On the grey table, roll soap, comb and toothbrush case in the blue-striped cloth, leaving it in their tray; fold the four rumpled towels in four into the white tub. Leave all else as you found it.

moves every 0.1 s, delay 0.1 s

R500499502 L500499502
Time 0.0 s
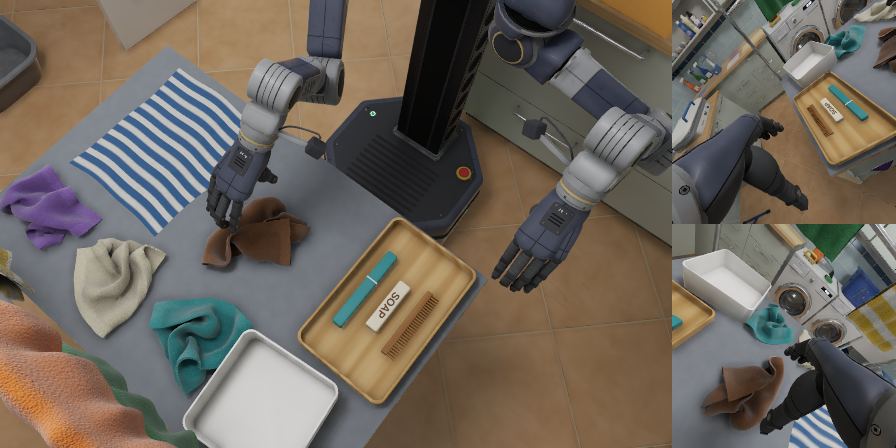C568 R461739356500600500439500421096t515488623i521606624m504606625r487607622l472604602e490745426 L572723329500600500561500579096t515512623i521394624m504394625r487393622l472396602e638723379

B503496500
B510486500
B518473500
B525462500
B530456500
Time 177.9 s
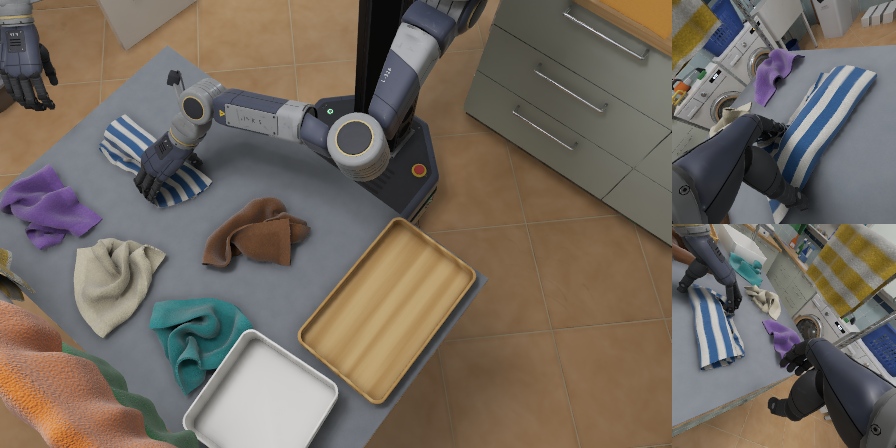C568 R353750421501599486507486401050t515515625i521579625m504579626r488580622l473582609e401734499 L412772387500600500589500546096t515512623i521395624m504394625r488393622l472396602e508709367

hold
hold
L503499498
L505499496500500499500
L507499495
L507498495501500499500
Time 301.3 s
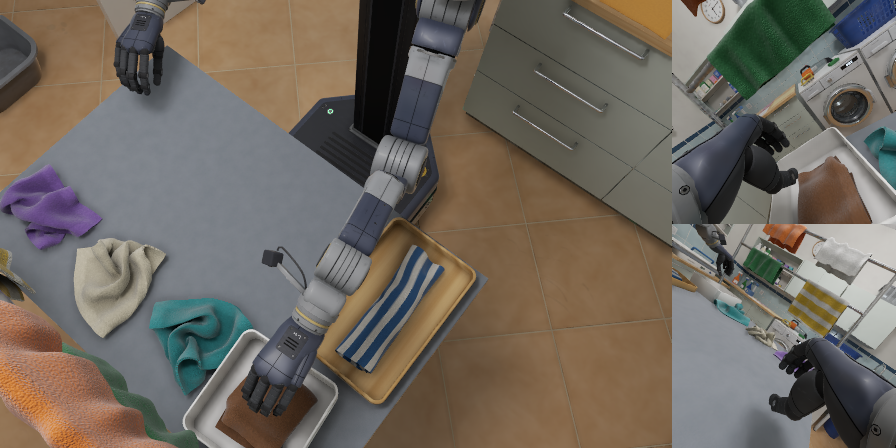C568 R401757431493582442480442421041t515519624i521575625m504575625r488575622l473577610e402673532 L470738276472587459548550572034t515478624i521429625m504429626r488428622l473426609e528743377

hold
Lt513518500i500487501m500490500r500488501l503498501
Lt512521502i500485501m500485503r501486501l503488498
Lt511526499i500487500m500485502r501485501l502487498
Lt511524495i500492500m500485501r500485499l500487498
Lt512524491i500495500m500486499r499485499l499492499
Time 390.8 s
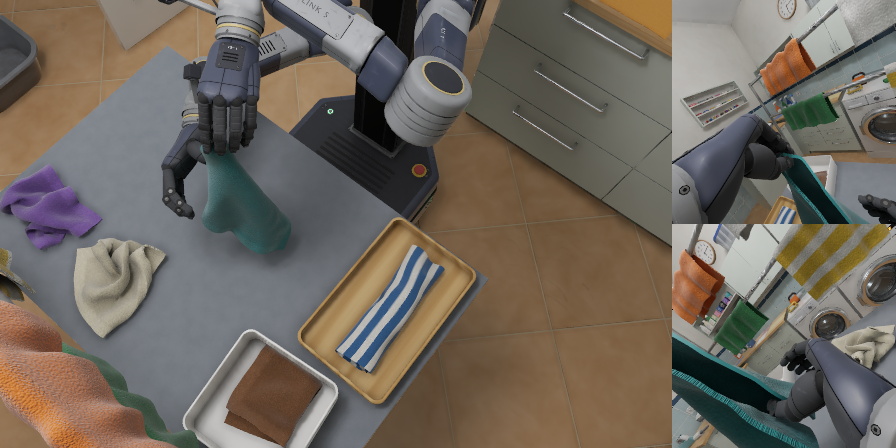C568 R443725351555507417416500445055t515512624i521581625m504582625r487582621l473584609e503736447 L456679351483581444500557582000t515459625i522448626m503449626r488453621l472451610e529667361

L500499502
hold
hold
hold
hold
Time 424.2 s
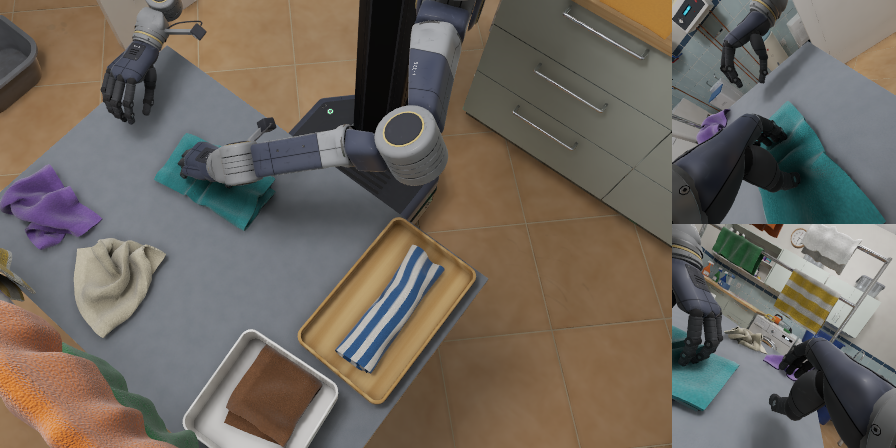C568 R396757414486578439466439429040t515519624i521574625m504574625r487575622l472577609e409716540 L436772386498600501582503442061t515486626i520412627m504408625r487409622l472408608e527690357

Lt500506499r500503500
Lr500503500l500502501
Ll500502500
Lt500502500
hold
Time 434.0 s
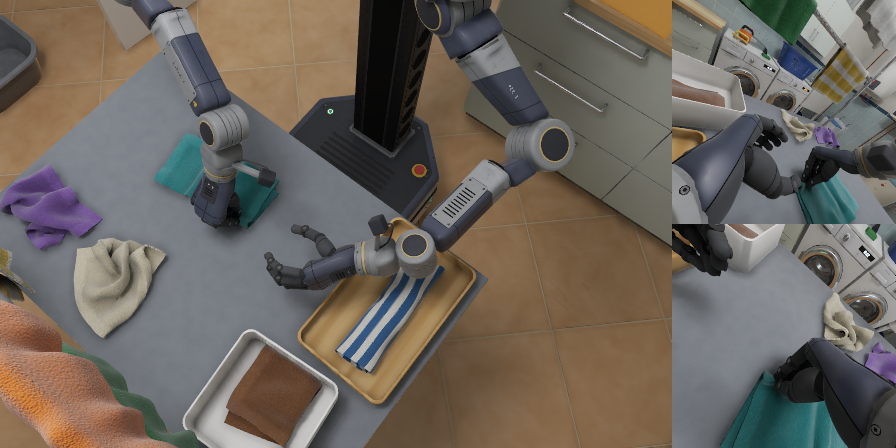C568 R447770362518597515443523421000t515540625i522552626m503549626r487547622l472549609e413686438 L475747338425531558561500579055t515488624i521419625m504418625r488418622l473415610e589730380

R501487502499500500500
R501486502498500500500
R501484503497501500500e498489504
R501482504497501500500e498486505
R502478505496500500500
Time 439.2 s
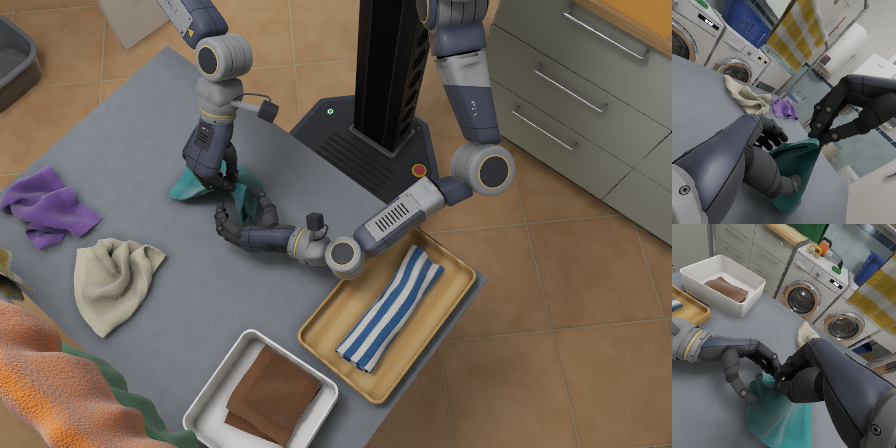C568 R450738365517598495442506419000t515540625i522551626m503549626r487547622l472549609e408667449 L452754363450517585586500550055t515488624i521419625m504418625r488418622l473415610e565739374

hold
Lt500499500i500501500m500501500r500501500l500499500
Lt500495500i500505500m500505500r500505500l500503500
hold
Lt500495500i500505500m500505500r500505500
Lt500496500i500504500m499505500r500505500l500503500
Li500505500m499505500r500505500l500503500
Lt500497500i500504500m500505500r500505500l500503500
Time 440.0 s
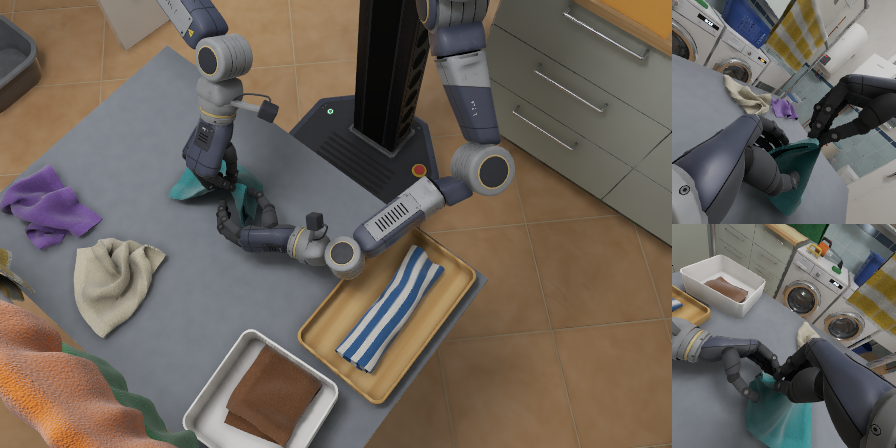C568 R450738365517598495442506419000t515540625i522551626m503549626r487547622l472549609e408667449 L452754363450517585586500550042t515482624i521425625m504424625r488424622l473419610e565739374

Lt500497500i500504500m500505500r500506500l500503500
Lt500497500i500504500m500505500r500506500l500503500
Lt500496500i500504500m500505500r500506500l500503500
Lt500496500i500504500m500505500r500506500l500503500
Lt500496500i500504500m500506500r500506500l500503500
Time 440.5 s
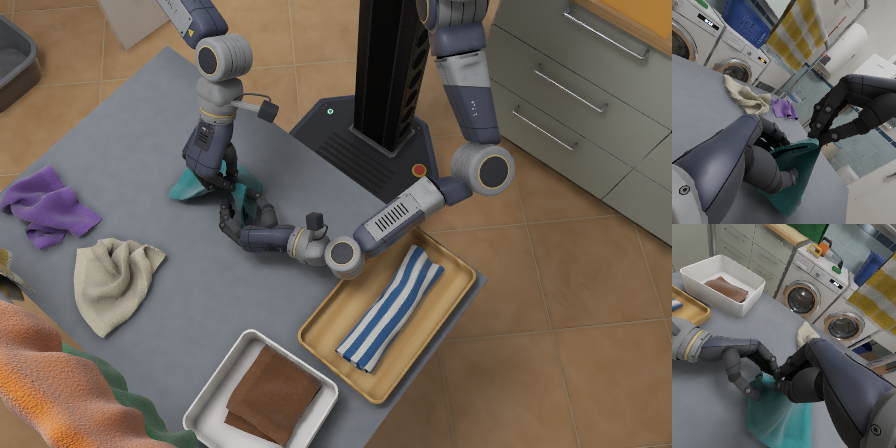C568 R450738365517598495442506419000t515540625i522551626m503549626r487547622l472549609e408667449 L452754363450517585586500550030t515478624i521432625m504432626r488433622l473424610e565739374

Lt500496500i500504500m500506500r500506500l500504500
Lt500496500i500504500m500506500r500506500
Lt500496500i500504500m500506500r500506500l500504500
Lt500496500i500504500m500506500r500506500l500505500
Lt500496500i500505500m500506499r500506500l500505500
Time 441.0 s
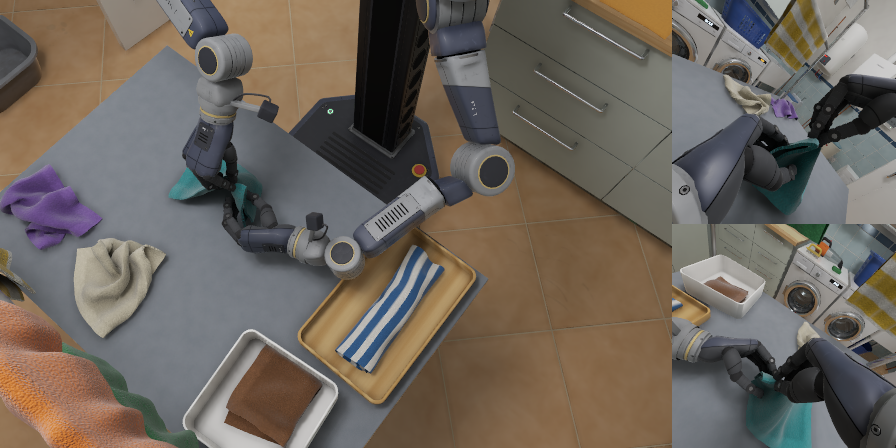C568 R450738365517598495442506419000t515540625i522551626m503549626r487547622l472549609e408667449 L452754363450517585586500550017t515472624i521438625m504442626r488443622l473429610e565739374

Lt500496500i500505500m500506499r500506499l500506500
Lt500496500i500505500m500505500r500506499l500506500
Lt500495500i500505500m500505500r500505500l500506500
Lt500495500i500505500m500505500l500506500
Lt500494500i500505500l500506500
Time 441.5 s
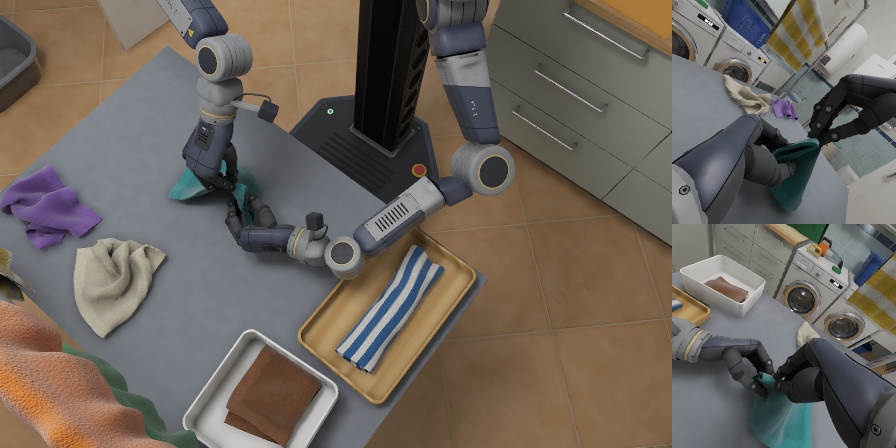C568 R450738365517598495442506419000t515540625i522551626m503549626r487547622l472549609e408667449 L452754363450517585586500550004t515467625i521445626m504450626r488452622l472439610e565739374

Lt500492499i500506499l500506499
Lt500495499i500504499l501508499
Lt501480493i499510496m501507496l501507500
Lt503468486i498517492m501510494
Lt504460480i497521490m502512493l500502500
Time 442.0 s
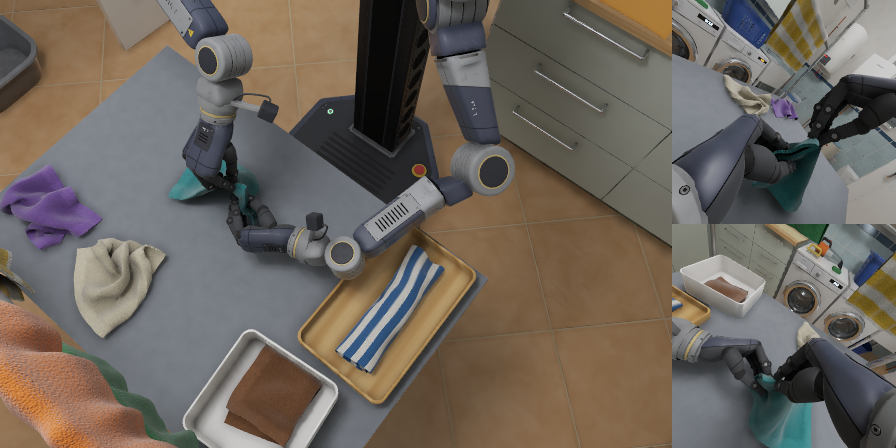C568 R450738365517598495442506419000t515540625i522551626m503549626r487547622l472549609e408667449 L452754363450517585586500550001t516466626i522448626m503451626r488453622l472449609e565739374

hold
Lt505462481
hold
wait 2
Rt504530486i497484493m501494496r499505501l499504501
Rt501505496i499504499m500511500r499514501l497517502
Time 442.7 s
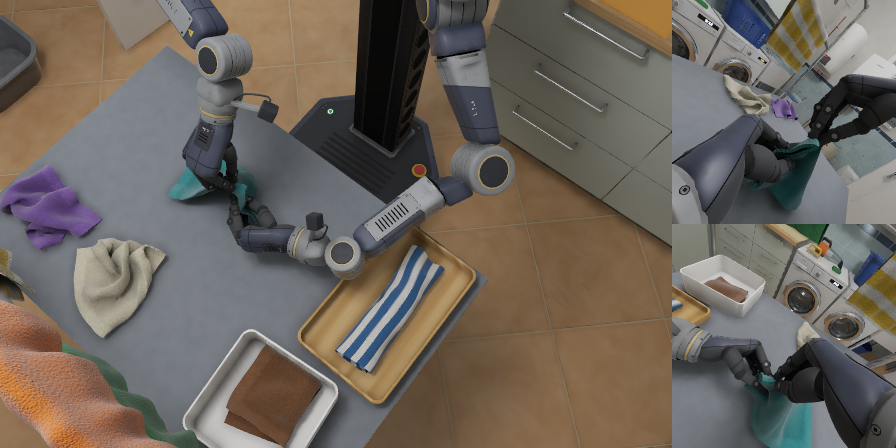C568 R450738365517598495442506419000t515540625i522552626m503549626r487547622l472549609e408667449 L452754363450517585586500550000t516463625i522448626m502452626r488453622l472451609e565739374

Rt500480500i499521500m500523501r500528501l499525501
Rt500472500i499525499m501523500r500526500l501524500
Rt500472500i499521499m501515499r501516499
Rt500488499i499511499m500510499r501508498l502509499
Ri500503500
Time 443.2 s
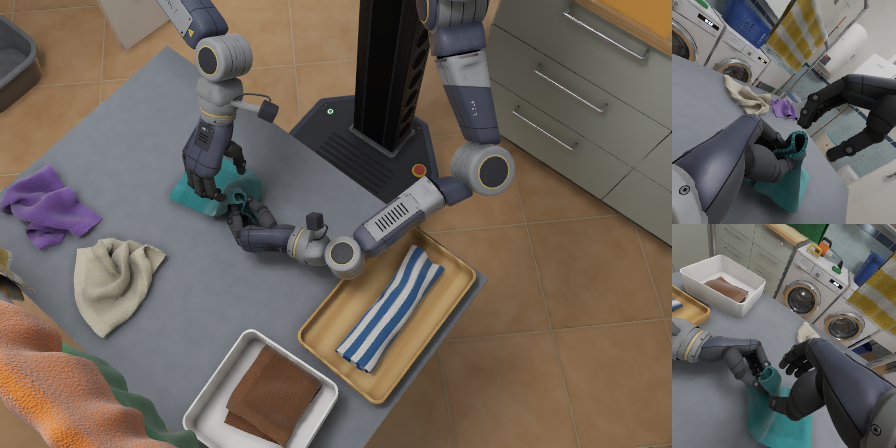C568 R450738365517598495442506419047t515514624i521578625m504574626r487577622l471578610e408667449 L452754363450517585586500550000t516463625i522448626m502452626r488453622l472451609e565739374

Rt500501500m500504500
Rr500501500
hold
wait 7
R496491505498499501500e494502507
R493483509497499501500e488504514
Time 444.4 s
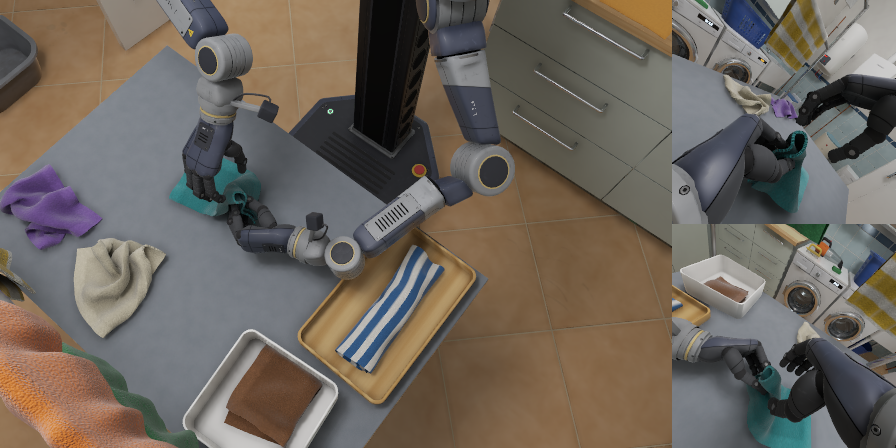C568 R450738365517598495442505419051t515514624i521579626m504580626r488580621l473582610e408667449 L452754363450517585586500550000t516463625i522448626m502452626r488453622l472451609e565739374

R494487507498499500500 Le496507505
R498495504 L500498502e492514511
Le490517513
Le489516513
Le488516513
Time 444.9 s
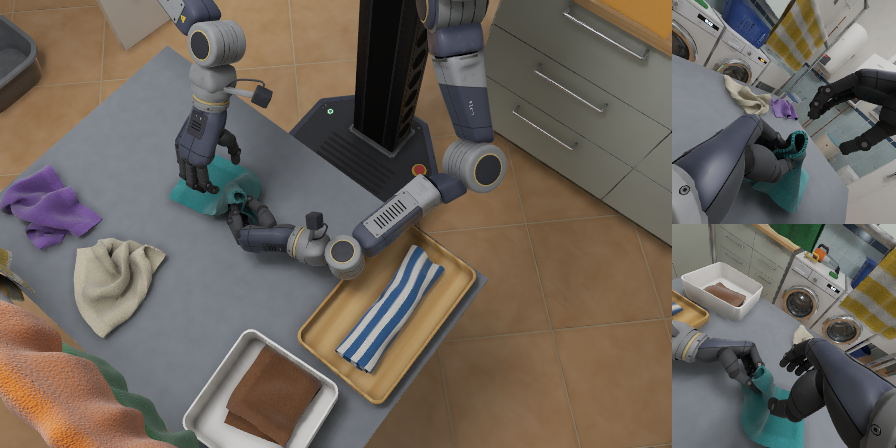C568 R448734367517598492443503418051t515514624i521579626m504580626r488580621l473582610e405667453 L452754363450517585586500550000t516463625i522448626m502452626r488453622l472451609e563744378

Le487515513
Le486514513
R498496504498499500500 L500498501e488510511
R493488509496498501500 L501497500498499499500e493505506
R487483516495496502500e483506525 L502492500495498497500e501501502
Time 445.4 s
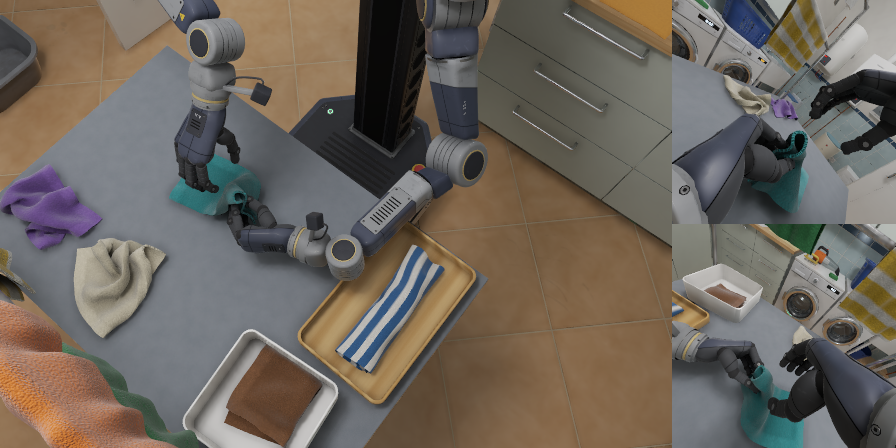C568 R447733368517598491444502417051t515514624i521579626m504580626r488580621l473582610e404667454 L452754363450518585586500551000t516463625i522448626m502452626r488453622l472451609e557752385

R482485522493493503500e479510534 L503485499492495495500
R479491524491492504500e480508540 L503481498490493494500
R480496525491491505500e480515542 L503478498488493493500
R481499525491490506500e481523543 L503477497487493492500
R481500524491490506500 L504477497487493492500
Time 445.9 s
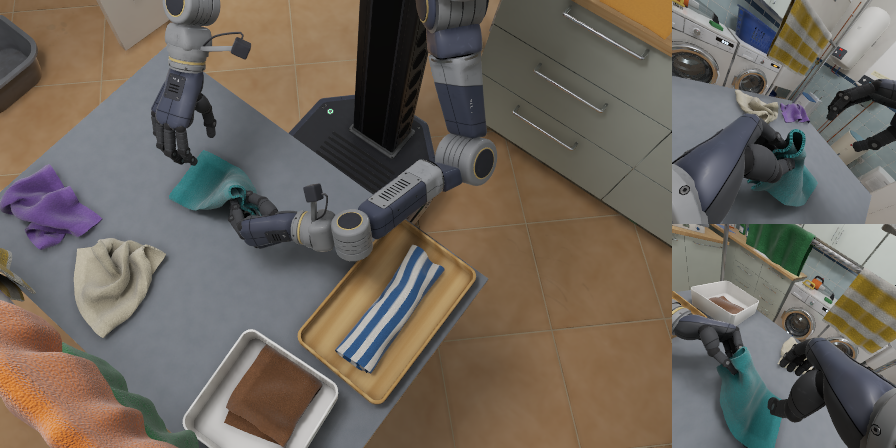C568 R437727379511597478457485411051t515514624i521579626m504580626r488580621l473582610e394671473 L453746361445538574580501559000t516463625i522448626m502452626r488453622l472451609e561751385

R481500524491491506500 L504477498487492492500
R482500523492491506500 L504477498487492492500
R485500521493492505500 L504477497487493492500
R487501517493493504500 L504478496487493492500
R490501513494494503500e502506530 L504478496487493492500e505474479
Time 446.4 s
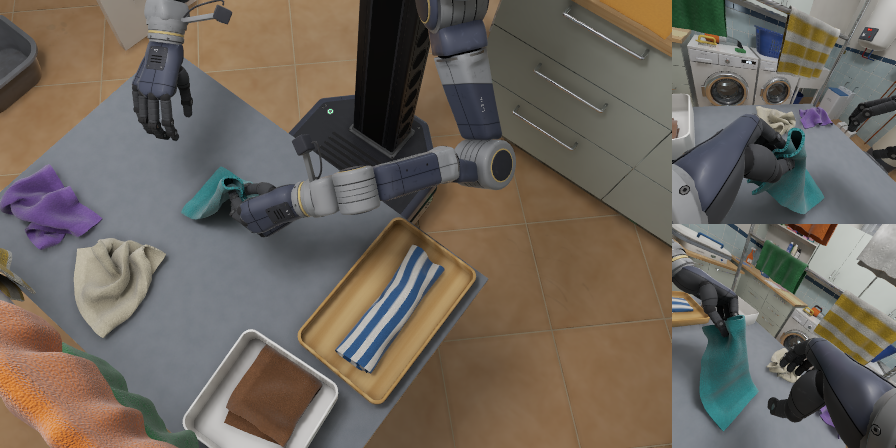C568 R427727390506593465474467409051t515514624i521579626m504580626r488580621l473582610e389679498 L455734358443563554571505570000t516462625i522447626m502451626r488453622l472451609e567742377

R492501511495495502500 L504478495487493491500
R494501508496496502500 L505478494486494491500
R497501505497497501500 L505479494486494492500
R498502504497497500500 L505479494487494492500
R499502503497497500500 L505479493487494491500
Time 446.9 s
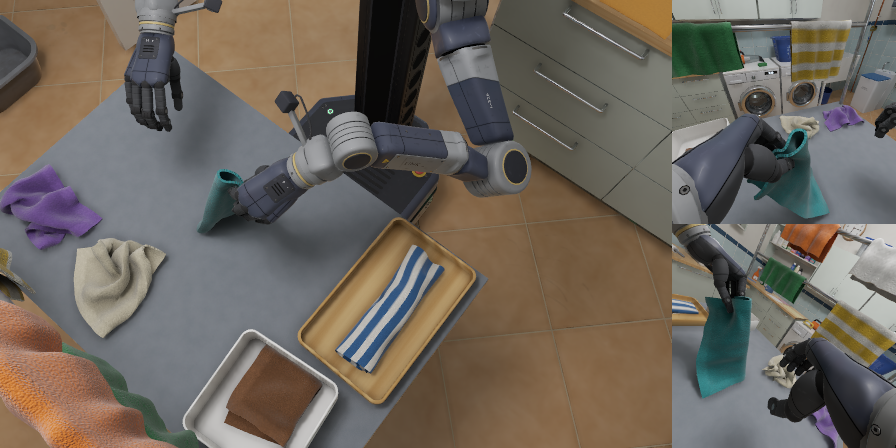C568 R423728394506590457483459410051t515514624i521579626m504580626r488580621l473582610e391683510 L458724354450582528564513576000t516462625i522447626m502451626r488453622l472451609e568728367

R499501502497498501500 L505479493486494491500
R499501502498498501500 L504480494486494492500
R500502502498498500500 L505480494487494492500e492466488
R499501502497498500500 L505480494487494491500
R499501502497498500500 L505480493486494491500
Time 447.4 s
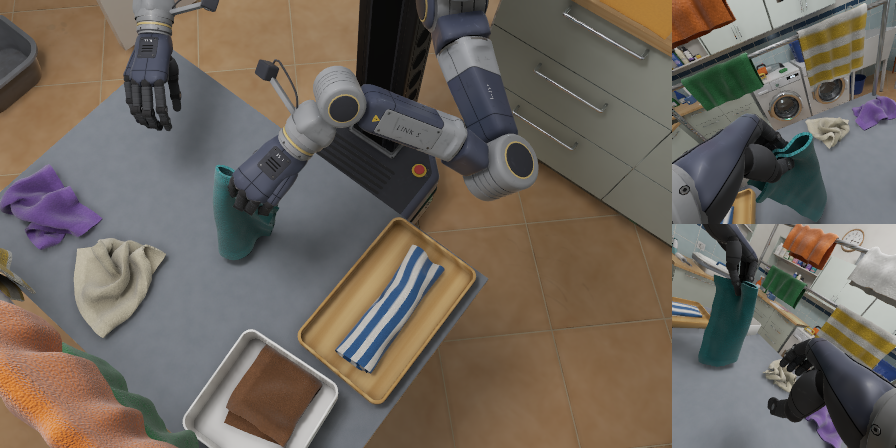C568 R423729395507588453487455412051t515514624i521579626m504580626r488580621l473582610e391686514 L460713348463593501557522579000t515462624i522447626m502451626r488453622l472451609e565711359

R499501502498498501500 L504480493486494491500
R500501502498498501500 L504480494487494492500
R499501502498498500500 L504481494487494492500
R500501502498498500500 L504486495490495493500
L503493498495497497500
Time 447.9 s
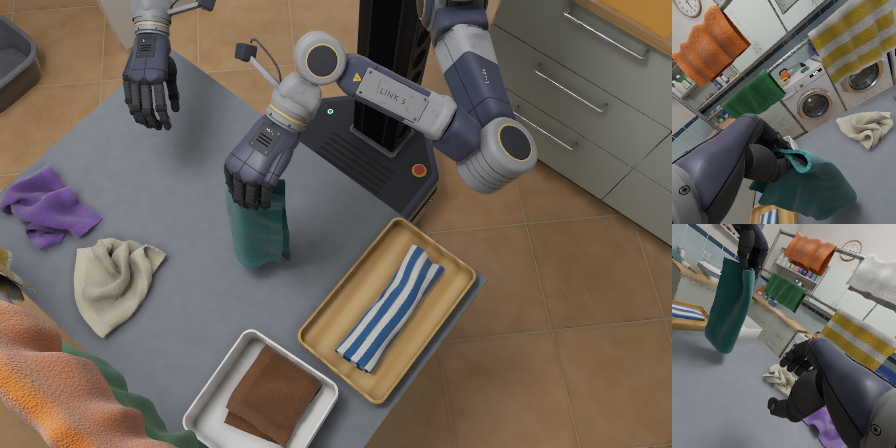C568 R422730395508586450491451413051t515514624i521579626m504580626r488580621l473582610e392688516 L463703343479594474553533578000t515461624i522447627m502451627r488453622l472451609e558694355

hold
hold
hold
hold
L500499501
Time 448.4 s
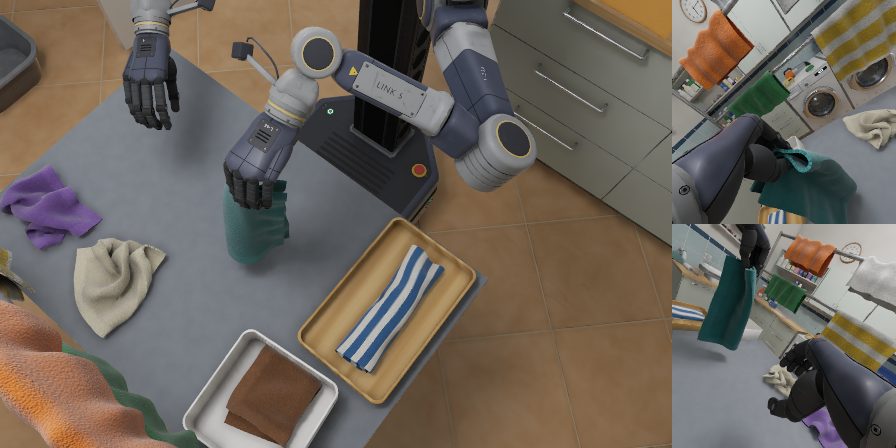C568 R422730395508586450492450414051t515514624i521579626m504580626r488580621l473582610e392688517 L464702343481594472552534578000t515461624i522447627m502451627r488453622l472451609e557692355

hold
hold
R502500500
hold
hold
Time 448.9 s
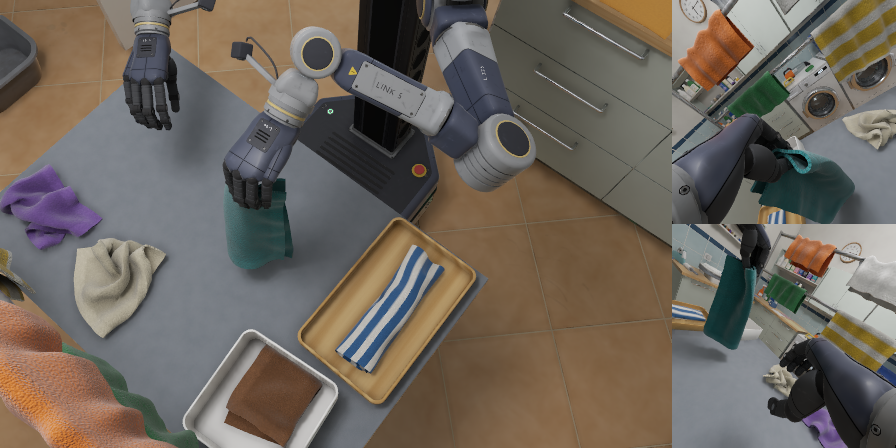C568 R422730395508586450492450414051t515514624i521579626m504580626r488580621l473582610e392688517 L463702343481594472552534578000t515461624i522447627m502451627r488453622l472451609e557692355

hold
hold
hold
hold
hold
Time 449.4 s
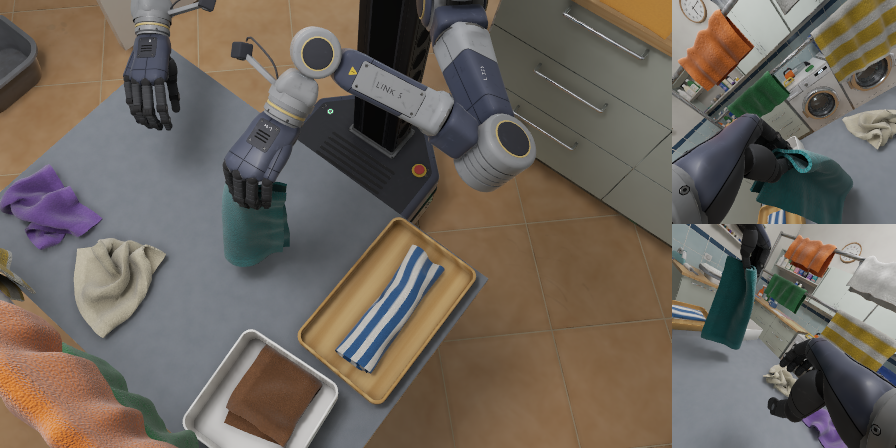C568 R422730395508586450492450414051t515514624i521579626m504580626r488580621l473582610e392689517 L463702343481594472552534578000t515461624i522447627m502451627r488453622l472451609e557692355

hold
hold
hold
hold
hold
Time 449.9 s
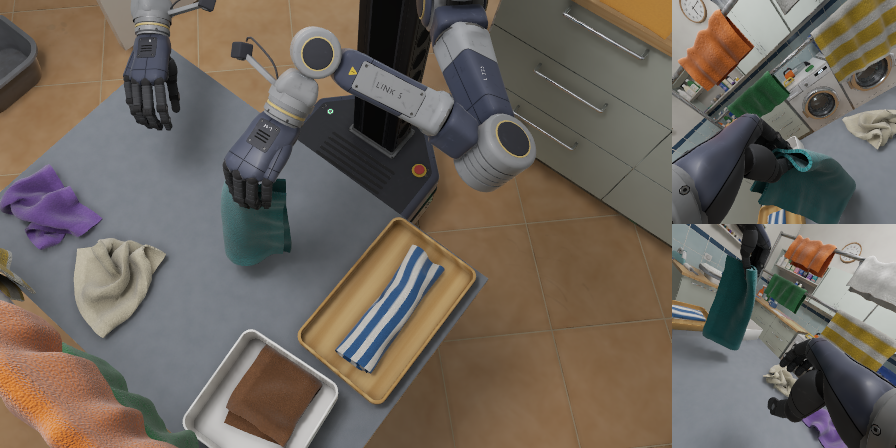C568 R422730395508586450492450414051t515514624i521579626m504580626r488580621l473582610e392689517 L463702343481594472552534578000t515461624i522447627m502451627r488453622l472451609e557692355

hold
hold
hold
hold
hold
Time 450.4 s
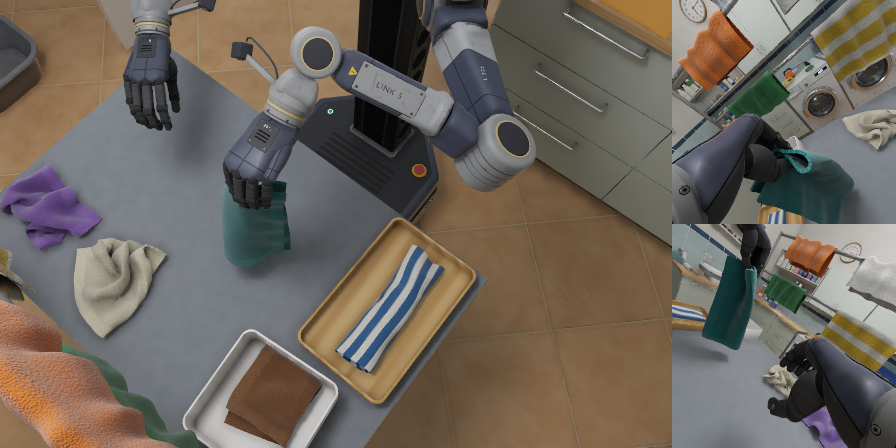C568 R422730395508586450492450414051t515514624i521579626m504580626r488580621l473582610e392689517 L463702343481594472552534578000t515461624i522447627m502451627r488453622l472451609e557692355

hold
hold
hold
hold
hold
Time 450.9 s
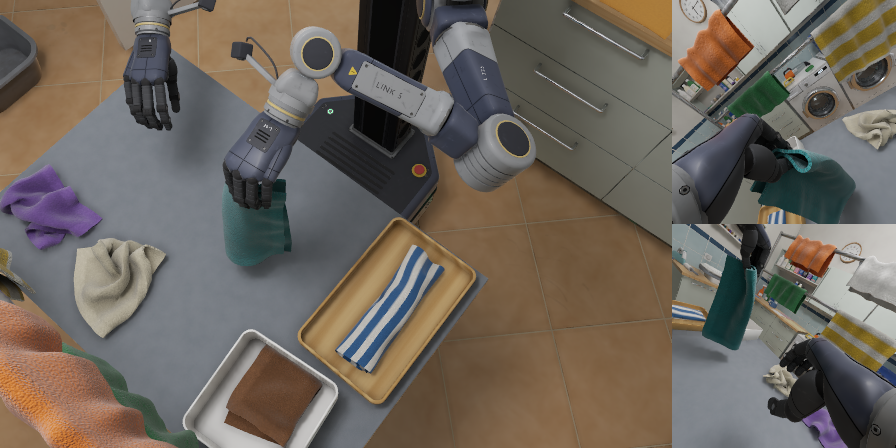C568 R422730395508586450492450414051t515514624i521579626m504580626r488580621l473582610e392689517 L463702343481594472552534578000t515461624i522447627m502451627r488453622l472451609e557692355

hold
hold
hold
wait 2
Lr501493500l499494500
hold
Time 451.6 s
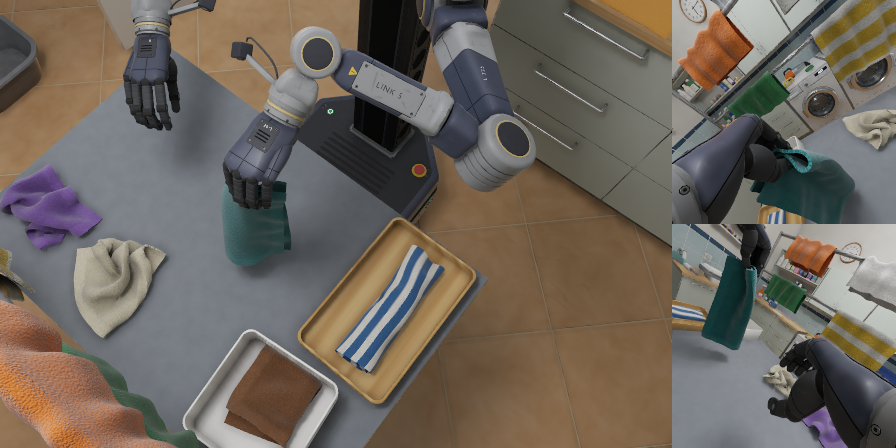C568 R422730395508586450492450414051t515514624i521579626m504580626r488580621l473582610e392689517 L463702343481594472552534578000t515461624i522447627m502451627r488453622l472451609e557692355

Lr501493500l500494500
Lr500493500l499492501
Lr500493500l499491501
Lr500493499l500491501
Lr500493500l501491500
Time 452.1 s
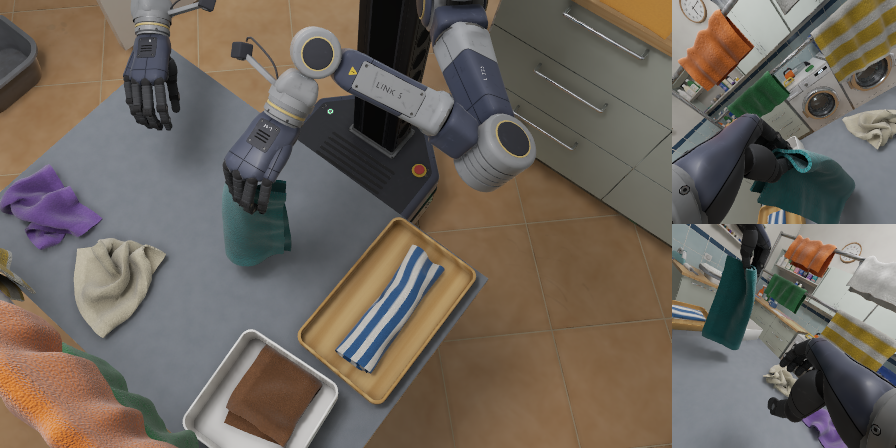C568 R422730395508586450492450414051t515514624i521579626m504580626r488580621l473582610e392689517 L463702343481594472552534578000t515461624i522447627m502451627r488442621l471438610e557692355

Lr500492500l501491500
Lr500490501l502491499
Lr500492500l501492499
hold
hold
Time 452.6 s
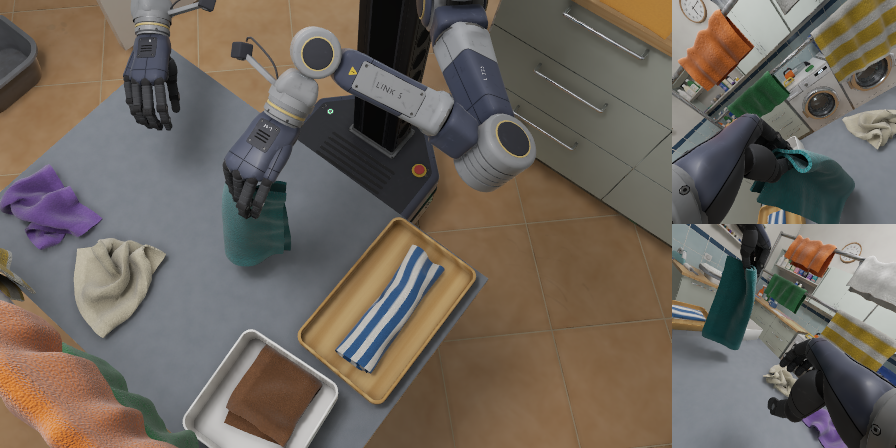C568 R422730395508586450492450414051t515514624i521579626m504580626r488580621l473582610e392689517 L463702343481594472552534578000t515461624i522447627m502451627r488429621l473425609e557692355

hold
hold
L502499501
hold
hold
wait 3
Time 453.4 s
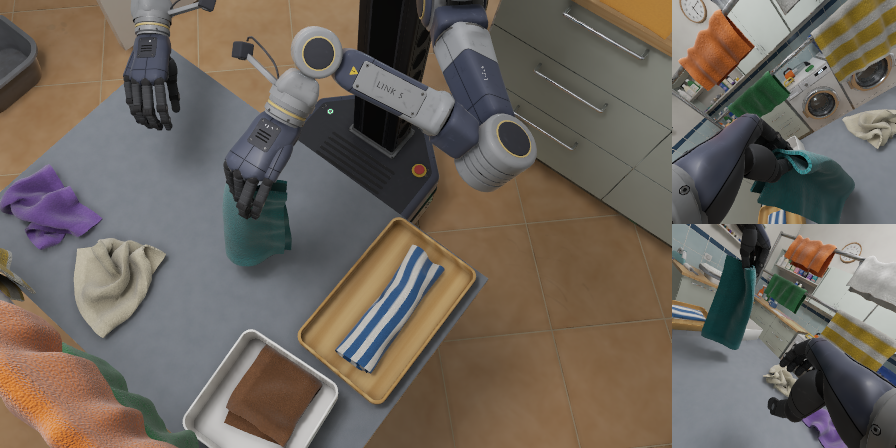C568 R422730395508586450492450414051t515514624i521579626m504580626r488580621l473582610e392689517 L464702343481594472552534578000t515461624i522447626m502451627r488428621l473423609e557692355

hold
hold
hold
hold
hold
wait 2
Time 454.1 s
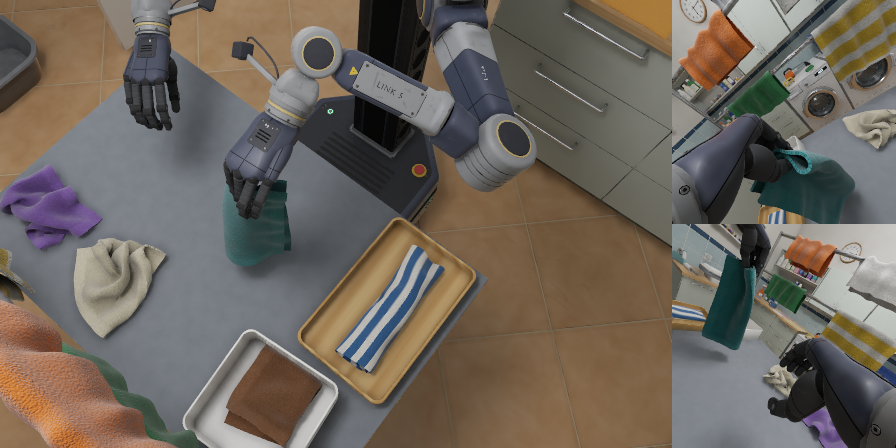C568 R422730395508586450492450414051t515514624i521579626m504580626r488580621l473582610e392689517 L464702343481594472552534578000t515461624i522447626m502451627r488428621l473423609e557692355

hold
Lm503509495
Lm501493501
hold
Lm502493500
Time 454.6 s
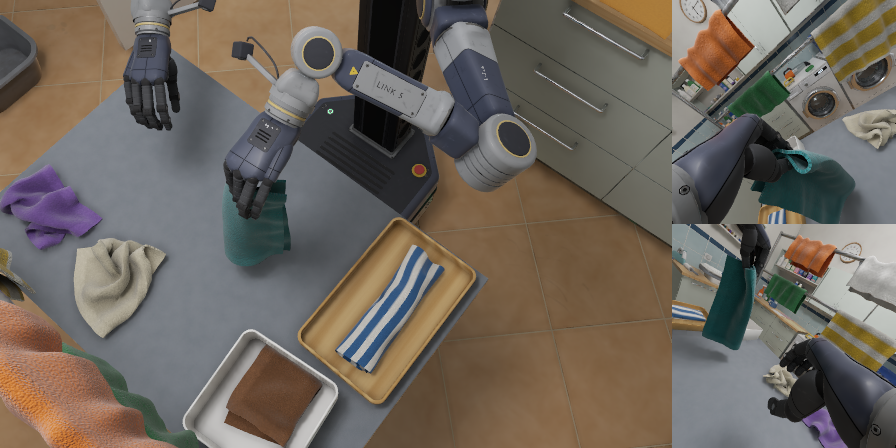C568 R422730395508586450492450414051t515514624i521579626m504580626r488580621l473582610e392689517 L464702343481594472552534578000t515460624i522446627m502446628r488428621l473423609e557692355

Lm502493500
Lm501493499
Lm500496498
Lm500500498
hold
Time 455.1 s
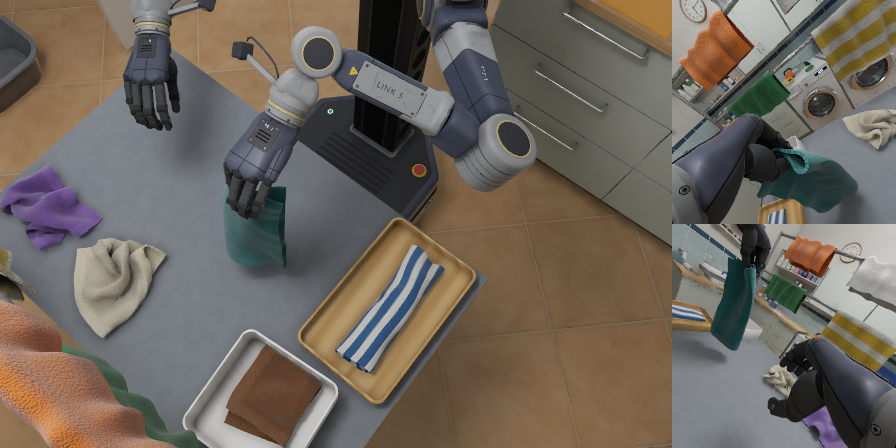C568 R422730395508586450492450414051t515514624i521579626m504580626r488580621l473582610e392689517 L464702343481594472552534578002t514458623i522446627m504437626r488428621l473423609e557692355

Lt506469483
hold
hold
hold
hold
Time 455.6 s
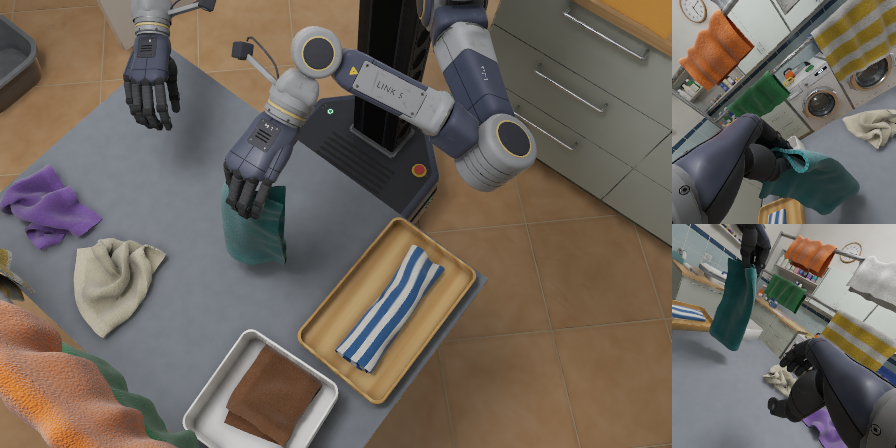C568 R422730395508586450492450414051t515514624i521579626m504580626r488580621l473582610e392689517 L464702343481594472552534578001t514458623i522445627m504437626r488428621l473423609e557692355

hold
hold
hold
hold
hold
